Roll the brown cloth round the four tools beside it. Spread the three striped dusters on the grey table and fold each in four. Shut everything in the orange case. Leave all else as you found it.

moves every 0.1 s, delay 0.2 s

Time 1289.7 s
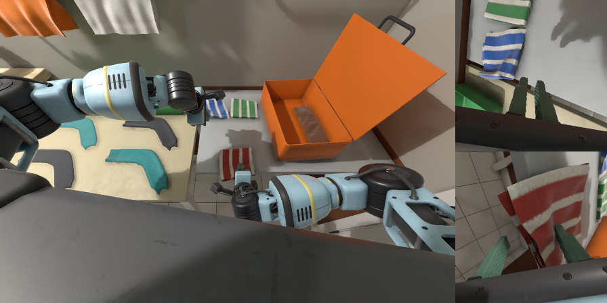C557 R512632310498569573498427569070e588578278 L479603358515587548501548412013e400546306 E509557

hold
R500502499
hold
R500500500500500500500
R500499500
R500497500500500500495
R500493501501500500500
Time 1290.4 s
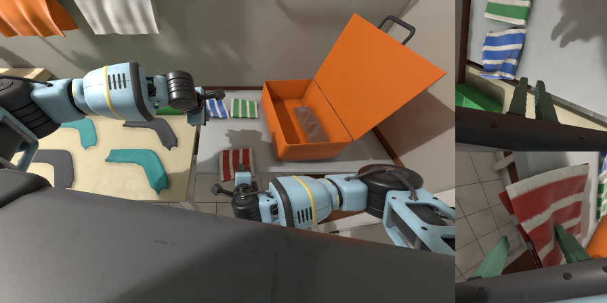C557 R512632309498568573498427568070e587578278 L479603358515587548501548412013e400546306 E509557

R500492502503500501494
R499494502506499501500
R500497502508498500494
R500498502509497500500
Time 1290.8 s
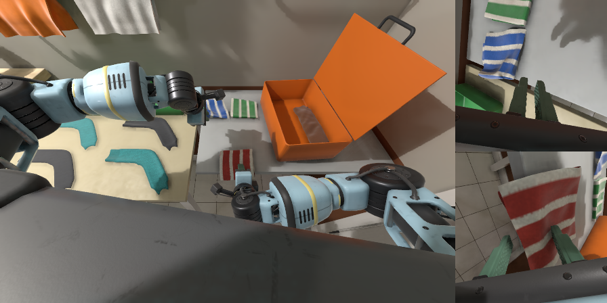C557 R512630310498566575499425566060e588578278 L479603358515587548501548412013e400546306 E509557

R500498502508497500493
R500497500506498500500
R500497499503499500491
R500497497501500500500
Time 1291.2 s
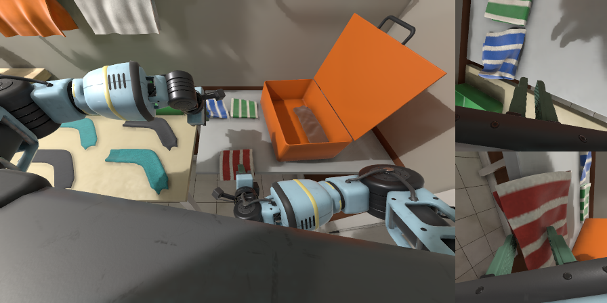C557 R512629311495557582496418556047e588579277 L479603358515587548501548412013e400546306 E509557

R500496497501500500495
R500497498500500500496
R500498499
hold
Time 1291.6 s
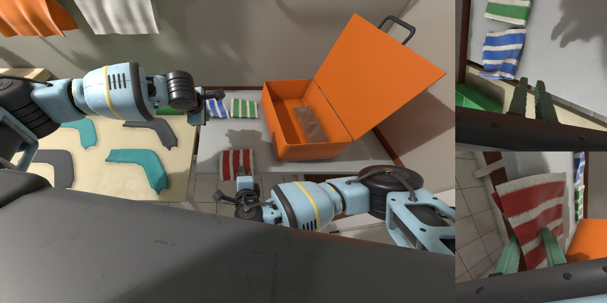C557 R512627310494555584496416554033e589578277 L479603358515587548501548412013e400546306 E509557

hold
hold
R500499500500500500494
R500498500501500500485
R500497500
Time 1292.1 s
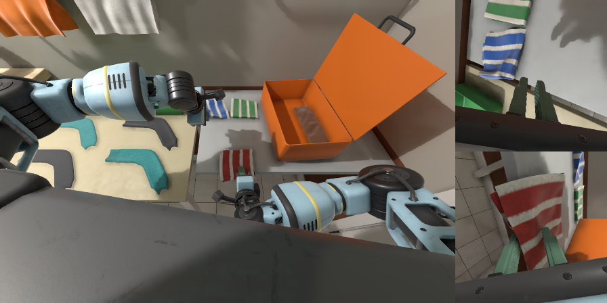C557 R512627309494555583496416555034e588578277 L479603358515587548501548412013e400546306 E509557

R500497500501500500491
R500497500500500500491
R500497500500500500497
hold
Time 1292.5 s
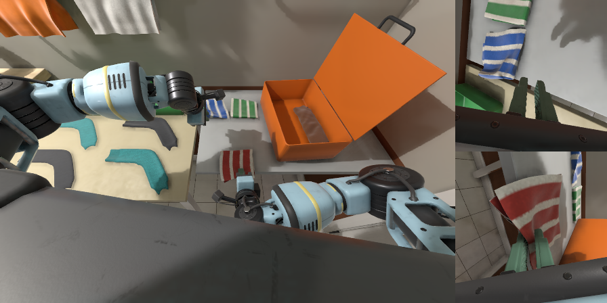C557 R512625309494554584496416554012e589578277 L479603358515587548501548412013e400546306 E509557

R500498501
hold
hold
hold
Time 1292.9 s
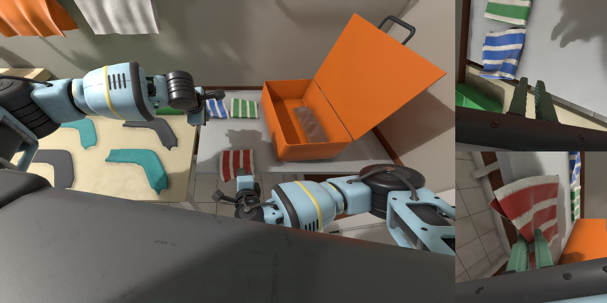C557 R512625310494554584496416554011e589578278 L479603358515587548501548412013e400546306 E509557

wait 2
R500500500500500500494
R500500500500500500494
R500500500500500500495
R500501500500500500495
R500501500500500500495
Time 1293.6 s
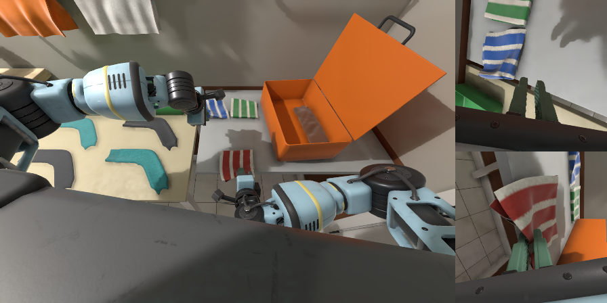C557 R512625310494554584496416554010e589578278 L479603358515587548501548412013e400546306 E509557

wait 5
R500500501500500500505
R500499501501500500510
R500499501501500501504
R500499501501500501500
R500499500502500500506
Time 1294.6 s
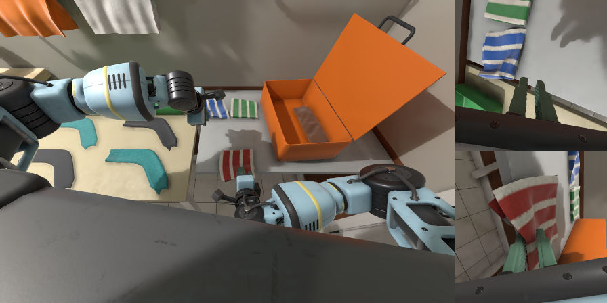C557 R512624310494553585496415553018e589578277 L479603358515587548501548412013e400546306 E509557

R500499499503500500509
R500500498505500500500e498500501
R500501497506500500503
R500501498505500501500
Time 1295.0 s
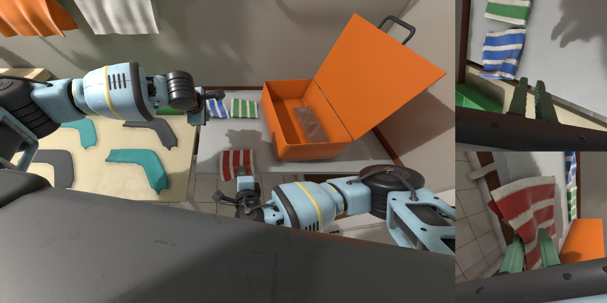C557 R512624310494550586497414550023e588578277 L479603358515587548501548412013e400546306 E509557

R500501498504500501500
hold
hold
hold
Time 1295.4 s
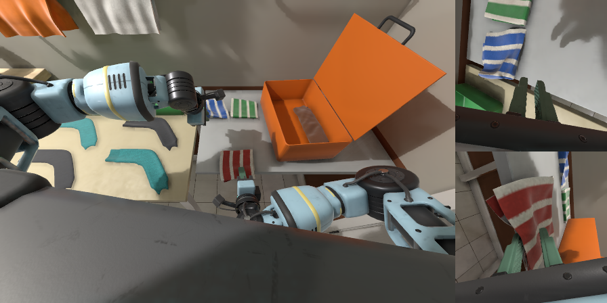C557 R512625309493544590498410544026e587580277 L479603358515587548501548412013e400546306 E509557

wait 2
R500500499500500499496
R500501499500500499491
R500501499
R500501499501500500493
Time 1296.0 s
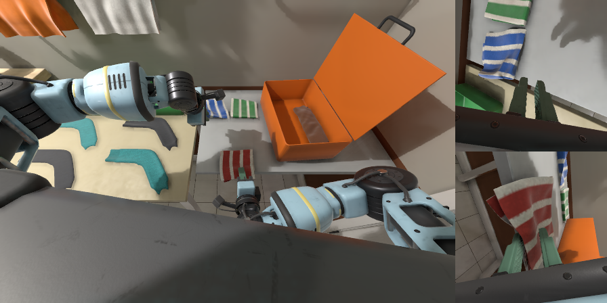C557 R512624309494544590497410544018e587580277 L479603358515587548501548412013e400546306 E509557

hold
R500501499
R500500499
R500500499500500500497
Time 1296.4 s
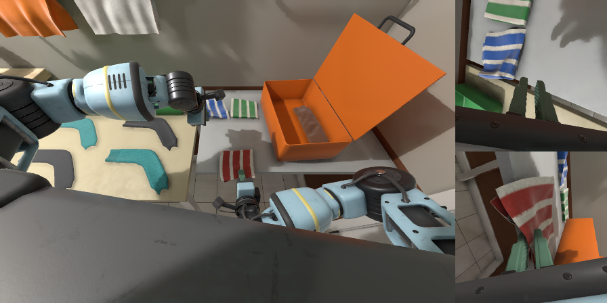C557 R512625308494543590497410543011e587580277 L479603358515587548501548412013e400546306 E509557

hold
hold
hold
hold
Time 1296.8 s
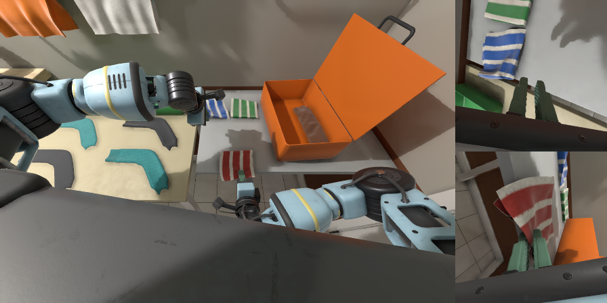C557 R512625308494543590497410543009e587580277 L479603358515587548501548412013e400546306 E509557

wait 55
R500500500500500500497
R500500500500500500504
hold
hold
R500500500500500500490
hold
hold
